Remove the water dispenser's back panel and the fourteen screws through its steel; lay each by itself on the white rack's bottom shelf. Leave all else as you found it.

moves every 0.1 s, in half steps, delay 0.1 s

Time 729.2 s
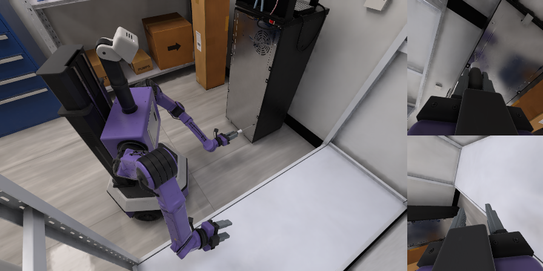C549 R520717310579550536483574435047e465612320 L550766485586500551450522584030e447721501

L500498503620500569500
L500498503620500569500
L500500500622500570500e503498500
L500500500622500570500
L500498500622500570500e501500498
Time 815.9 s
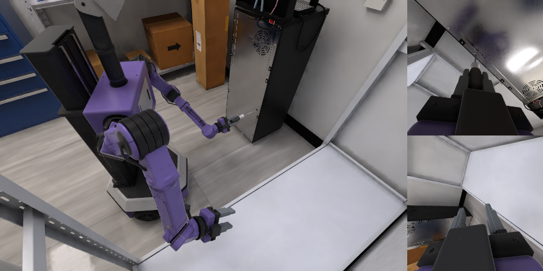C549 R520682310579550536483574435047e465577320 L549728484586500551476412541029e444688502

L502498501620500569500
L500500500620500569500
L502500501622500570500e501500498
L500500500622500570500
L500500500622500570500
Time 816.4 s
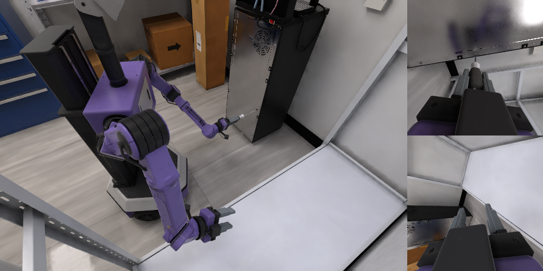C549 R520682310579550536483574435047e465577320 L549728484586500551518407469029e444687502

L500500500620500569500e500500500
L500498500620500569500
L502498501620500569500
L500498500622500570500e500500500
L502498501617500567500
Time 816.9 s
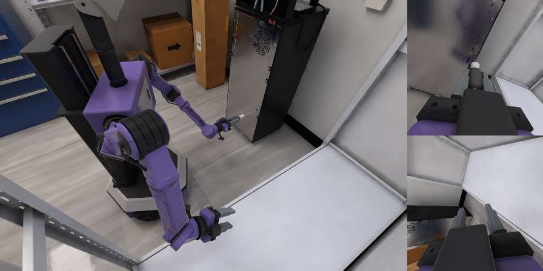C549 R520682310579550536483574435047e465577320 L549728484586500551550485415029e444687502

L503498502595500556500
L506500505570500540500
L505500504541500522500
hold
hold
